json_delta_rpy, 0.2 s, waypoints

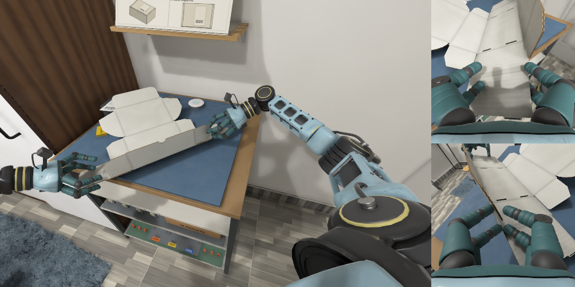R 557 -309 87, 27 84 -47, 89 -40 -19, 13, tips 19 -22 129, 19 7 124, -19 8 125, -19 -9 125. L 605 72 65, 1 -88 -47, -100 0 -2, 65, tips 19 41 125, 19 -41 124, -19 -41 124, -19 41 125. Base. Head -33 43. Camera 124 -47 505, 61 -40 -69, -54 -84 0

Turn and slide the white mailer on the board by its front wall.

{"right": {"position": {"x": 17.3, "y": -16.6, "z": -20.9}, "rotation": {"roll": 16.7, "pitch": 4.6, "yaw": 2.8}, "grip": 0.51, "thumb": {"thumb_x": 0.0, "thumb_y": -17.6, "thumb_z": 3.0}, "index": {"index_x": 0.0, "index_y": 27.1, "index_z": 7.3}, "middle": {"middle_x": 0.0, "middle_y": 30.7, "middle_z": 6.0}, "ring": {"ring_x": 0.0, "ring_y": -25.0, "ring_z": 5.9}}, "left": {"position": {"x": -0.2, "y": 0.6, "z": 0.3}, "rotation": {"roll": 0.0, "pitch": -0.3, "yaw": 0.3}, "thumb": {"thumb_x": 0.0, "thumb_y": -0.3, "thumb_z": 0.0}, "index": {"index_x": 0.0, "index_y": 0.5, "index_z": -0.1}, "middle": {"middle_x": 0.0, "middle_y": 0.5, "middle_z": -0.1}, "ring": {"ring_x": 0.0, "ring_y": 0.3, "ring_z": -0.2}}, "base": {"forward": 0.0, "left": -0.1, "turn_left": 0.0}, "head": {"pan": 0.2, "tilt": 0.0}}
